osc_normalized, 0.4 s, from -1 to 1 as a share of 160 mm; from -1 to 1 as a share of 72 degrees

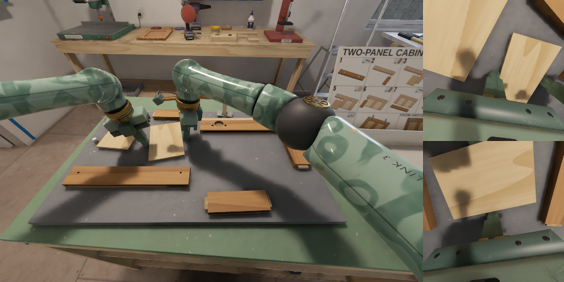R 577 90 31, -3 15 -99, 97 23 0, 0. L 545 225 32, 4 -20 -98, 22 -95 20, 0. Base. Head 0 47. Camera 187 0 417, 69 0 -73, 0 -100 0

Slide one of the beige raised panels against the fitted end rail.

[-0.009, 0.044, 0.000, -0.002, -0.001, -0.001, 1.00, 0.011, -0.046, 0.001, 0.000, 0.000, 0.000, 0.99, 0.000, 0.000, 0.000, 0.000, 0.000]
